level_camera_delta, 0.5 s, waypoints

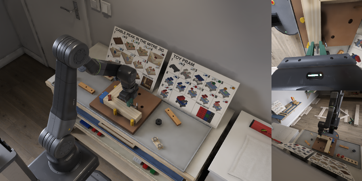R -31 1081 845, 4 100 -3, 59 0 81, 16. Base. Camera 1226, 0 75 66, 100 0 0

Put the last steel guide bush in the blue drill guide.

R329489605498501497484 B500500500
